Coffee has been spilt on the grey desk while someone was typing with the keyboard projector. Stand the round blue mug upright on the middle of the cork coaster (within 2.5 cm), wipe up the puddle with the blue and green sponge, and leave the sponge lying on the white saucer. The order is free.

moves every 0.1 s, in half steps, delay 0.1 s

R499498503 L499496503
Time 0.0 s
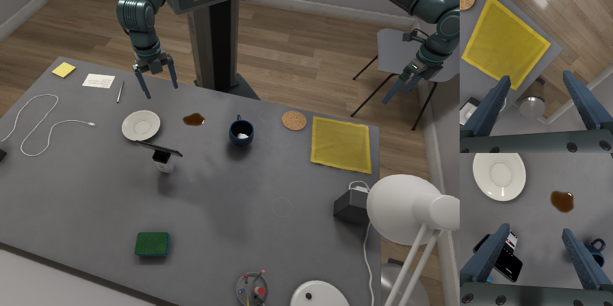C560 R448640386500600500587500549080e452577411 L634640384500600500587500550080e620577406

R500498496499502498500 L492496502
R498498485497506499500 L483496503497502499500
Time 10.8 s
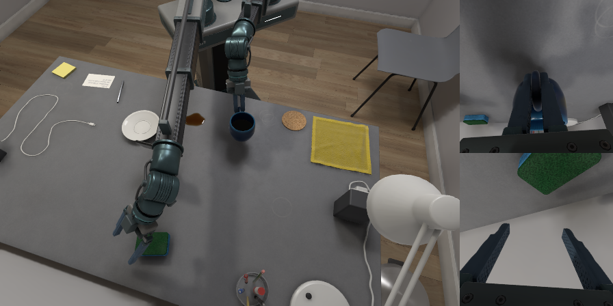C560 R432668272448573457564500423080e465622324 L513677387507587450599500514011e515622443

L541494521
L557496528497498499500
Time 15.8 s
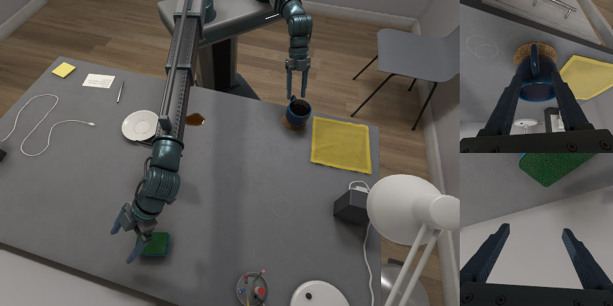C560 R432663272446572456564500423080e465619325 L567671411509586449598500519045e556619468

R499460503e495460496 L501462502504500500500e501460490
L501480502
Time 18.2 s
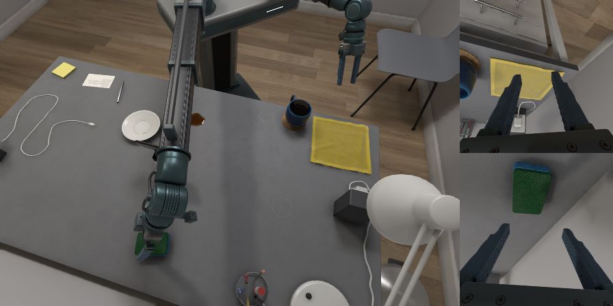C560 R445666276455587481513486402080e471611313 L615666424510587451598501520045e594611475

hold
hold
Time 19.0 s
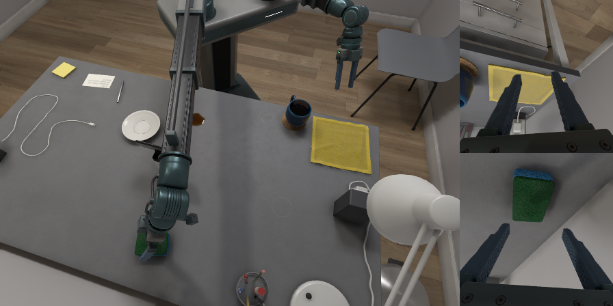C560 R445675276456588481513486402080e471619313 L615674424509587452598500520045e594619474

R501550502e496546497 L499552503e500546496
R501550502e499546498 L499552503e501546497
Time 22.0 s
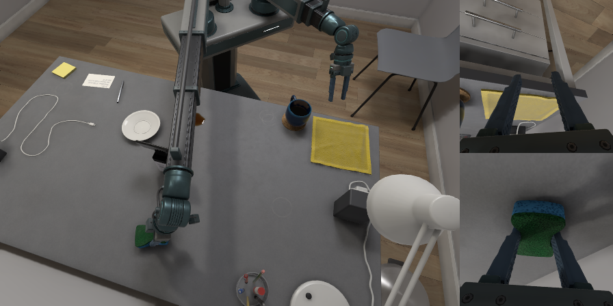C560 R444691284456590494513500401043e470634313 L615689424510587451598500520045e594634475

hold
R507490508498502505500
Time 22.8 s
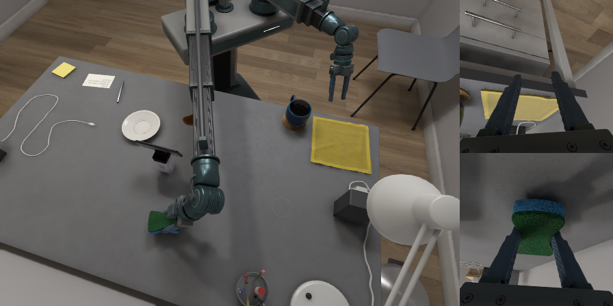C560 R455685295440580496506500400043e487634321 L615689424510587451598500520045e594634475

R568494590501518502500
R566498598500520500500
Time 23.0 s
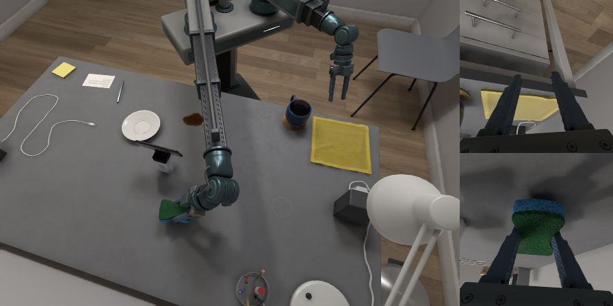C560 R463684304439579500499500400043e494634327 L615689424510587451598500520045e594634475

R556498606499520498500
R542498609501520497500
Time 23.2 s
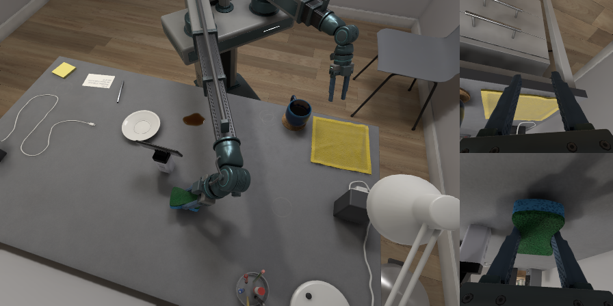C560 R469684314439579504493499400043e500634334 L615689424510587451598500520045e594634475

R533498612501520497500
R520498615501520497500
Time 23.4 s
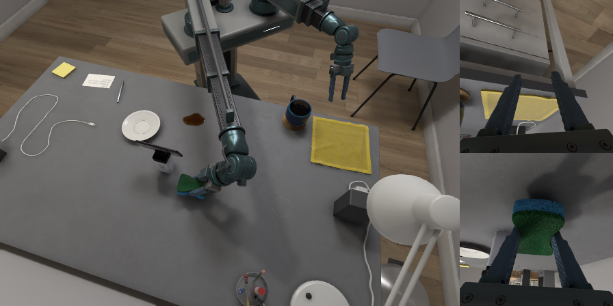C560 R474685329440580509484500401043e505634347 L615689424510587451598500520045e594634475

R507498615500520500500
R493498616499520498500
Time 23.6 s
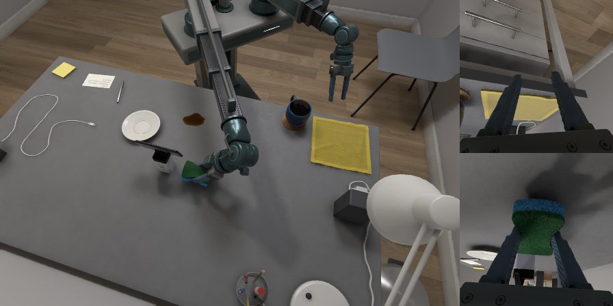C560 R475685341441580514477499403043e505634357 L616689424510587451598500520045e594634475

R482498615499520498500
R471498612501520497500
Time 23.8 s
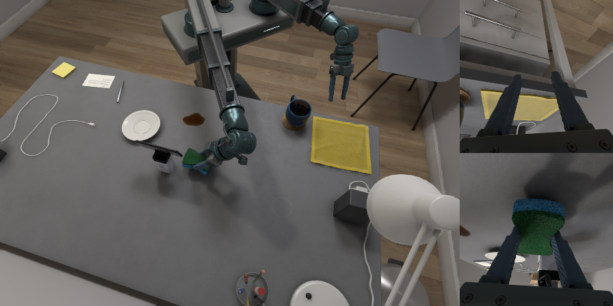C560 R474685350442580516472499404043e504634362 L616689424510586451598500520045e594634475

R463500607500518496500
R460508600498516492500
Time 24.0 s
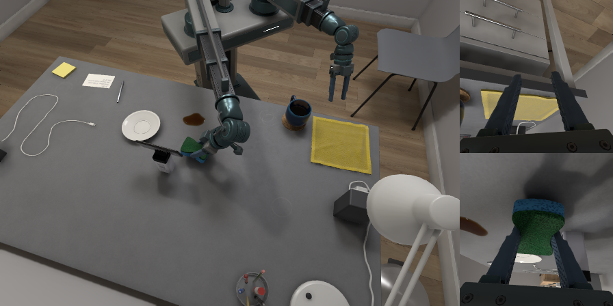C560 R471685361444581520465500406043e500634371 L616689424510587451598500520045e594634475

R462516592494514485500
R469526581490512478500
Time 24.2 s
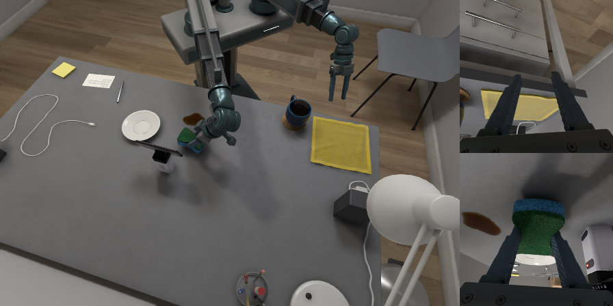C560 R467686371449583522460500408043e494634380 L616689424510587451598500520045e594634475

R480528575488510475500
R498520570490506483500
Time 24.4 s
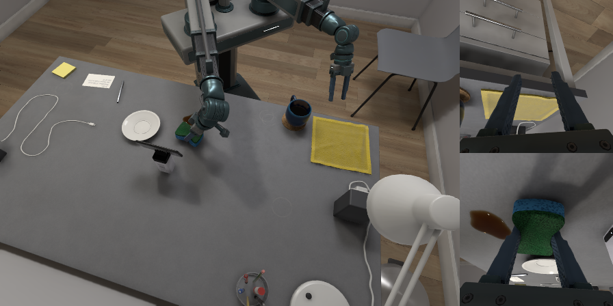C560 R463689379457588521456500410043e487634389 L615689424510587451598500520045e594634475

R516510566495504491500
R529502564498500497500
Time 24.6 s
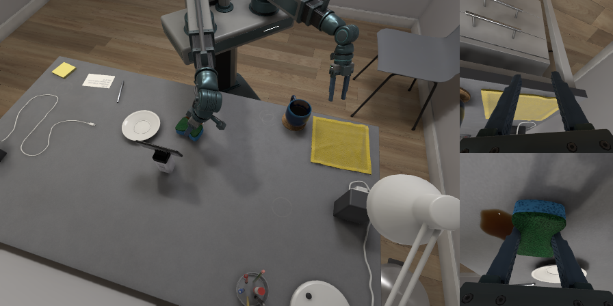C560 R464691386462591518454499411043e483634398 L615689424510587451598500520045e594634475

R531500565
R533500564502500499500
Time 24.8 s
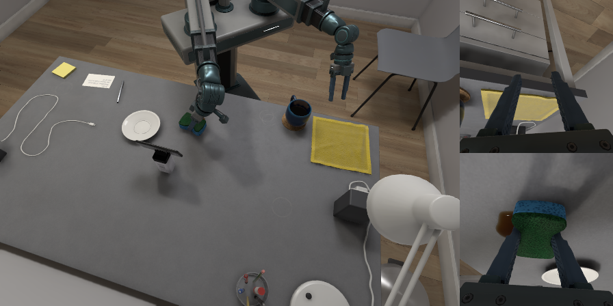C560 R468692395463591518455499411043e485634408 L615689424510587451598500520045e594634475

R532500562
R527498565
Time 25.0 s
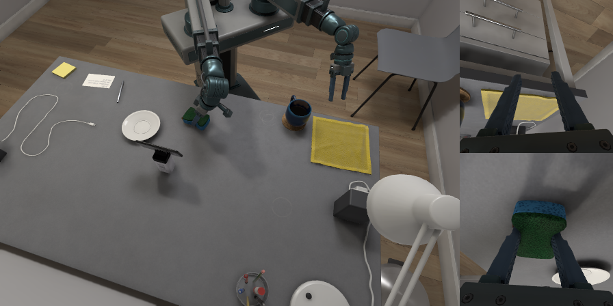C560 R471692401464591518454499411043e487634414 L615689424510587451598500520045e594634475

R516498562
R491498542
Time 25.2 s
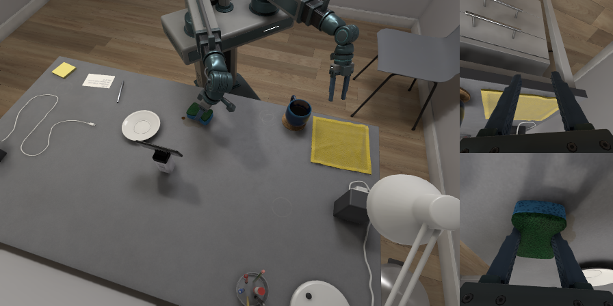C560 R472692406464591518454499411043e488634417 L615689424510587451598500520045e594634475

R466498512
R456498479
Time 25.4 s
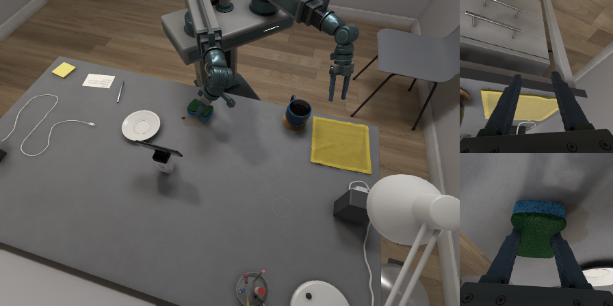C560 R471692409464591518454500411043e488634422 L616689424510587451598501520045e594634475

R460498453
R463498438
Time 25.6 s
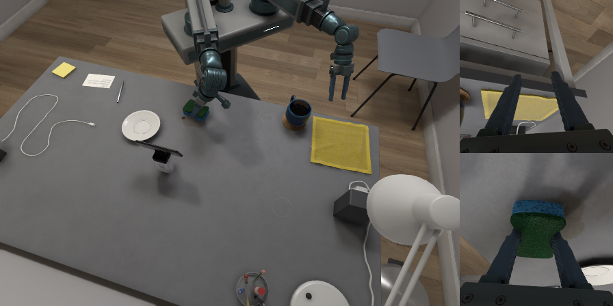C560 R466692405464591519454500411043e483634418 L616689424510587451598500520045e594634475

R464498435
R465498433
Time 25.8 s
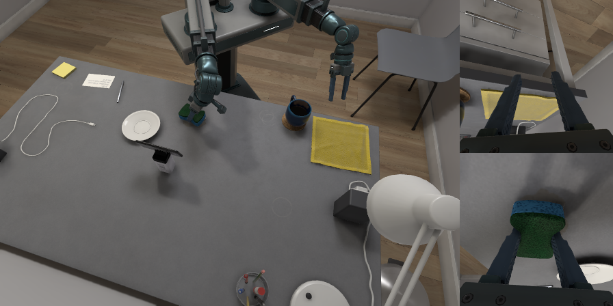C560 R463692401464591519454500411043e482634415 L616689424510587451598501520045e594634475

R467498436
R475498450
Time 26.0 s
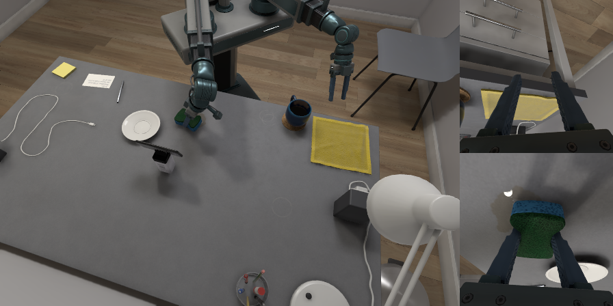C560 R460692394464591519454500411043e479634409 L616689424510587451598501520045e594634475

R483498469
R491498484
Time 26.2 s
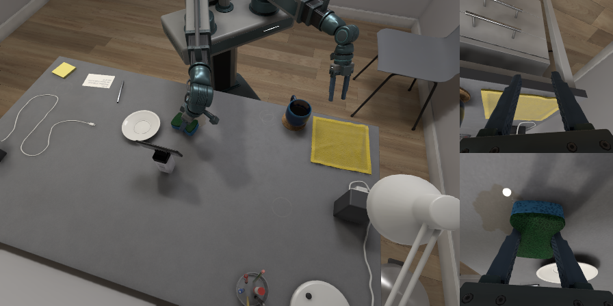C560 R457692389464591519454500411043e477634403 L615689424510587451598500520045e594634475

hold
hold
